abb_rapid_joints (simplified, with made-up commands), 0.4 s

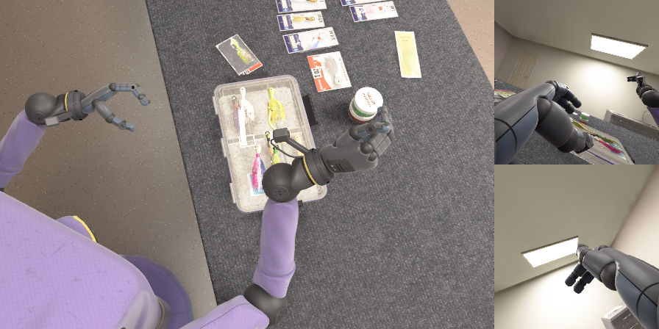R joints 51 29 -11 108 127 57 -73, 603 -423 406, 95 -25 18, -30 -68 67, 0, tips 44 84 67, 26 41 107, 7 41 107. L joints 30 14 -19 117 64 -45 32, 500 24 181, 1 -96 -26, -89 11 -45, 48, tips 16 -9 106, 26 -72 106, 7 -72 106. Torso joints 315. Camera 218 -332 1000, 33 10 -94, 45 -89 6
T_ROB_R: MoveAbsJ [51.2,29.4,-11.5,107.8,126.8,56.8,-73.1], v10, fine, tool0;
T_ROB_R: g_MoveTo 0.0;
T_ROB_R: Set_thumb [44.4,84.5,66.7];
T_ROB_R: Set_index [26.3,40.6,106.7];
T_ROB_R: Set_middle [7.2,40.6,106.7];
T_ROB_L: MoveAbsJ [30.3,13.9,-19.2,117.0,64.1,-44.8,32.3], v10, fine, tool0;
T_ROB_L: g_MoveTo 47.7;
T_ROB_L: Set_thumb [16.4,-8.7,105.7];
T_ROB_L: Set_index [26.3,-72.0,106.5];
T_ROB_L: Set_middle [7.2,-72.0,106.5];
Set_torso [315.0];

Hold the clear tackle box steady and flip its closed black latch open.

T_ROB_R: MoveAbsJ [43.9,40.7,-10.6,106.1,129.8,39.1,-66.1], v150, fine, tool0;
T_ROB_R: Set_thumb [44.3,84.2,66.8];
T_ROB_R: Set_index [26.3,40.4,106.6];
T_ROB_R: Set_middle [7.2,40.4,106.6];
T_ROB_L: MoveAbsJ [34.1,12.9,-25.8,115.3,54.3,-44.5,32.3], v100, fine, tool0;
T_ROB_L: g_MoveTo 48.2;
T_ROB_L: Set_thumb [16.3,-8.6,105.7];
T_ROB_L: Set_index [26.3,-71.4,106.3];
T_ROB_L: Set_middle [7.2,-71.9,106.9];
